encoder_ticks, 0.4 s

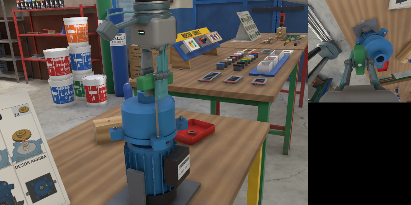R joints -18 103 152 152 -2 -102 126, 765 222 302, 2 -3 -100, 95 -32 3, 20. Torso joints 613. Base. Camera 490 680 451, 50 -81 -31, -86 -51 -5
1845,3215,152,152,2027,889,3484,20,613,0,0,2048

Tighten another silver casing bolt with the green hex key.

1846,3218,155,155,2029,873,3978,12,613,0,0,2048
